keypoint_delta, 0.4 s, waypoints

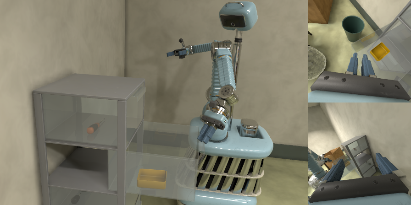R 154 231 1987, -63 7 -77, -75 19 63, 94. L 225 471 1051, -50 76 -41, -63 1 78, 16. Camera 1175, 1 29 96, 100 -4 0

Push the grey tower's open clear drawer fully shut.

R500500500 L567528458509514532485515543
